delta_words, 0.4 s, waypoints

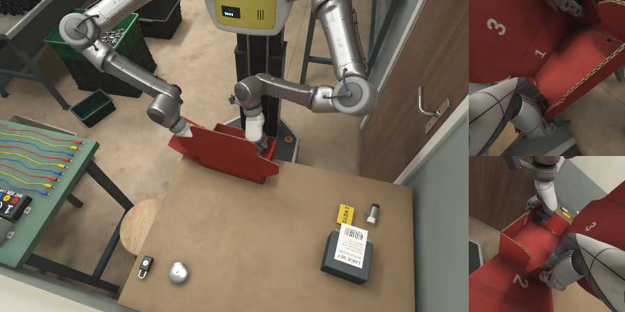R -181 906 607, 2 100 1, 91 -1 -41, 0, tips 17 42 133, 19 55 135, 7 49 68, -11 47 60. L 38 927 638, 40 91 13, 22 -23 95, 27, tips 15 -29 135, 17 -98 138, 7 -47 81, -11 -43 71. Base. Camera 1808, -6 84 53, 100 7 0

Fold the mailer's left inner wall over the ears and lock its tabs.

R left 1 down 2 tipleft 1t504527488i505473485m500499501r500500500 L right 1 down 18 away 1 tipaway 1 tipright 1 open 1t501500500i501499500m499500500r500500500 B500500500
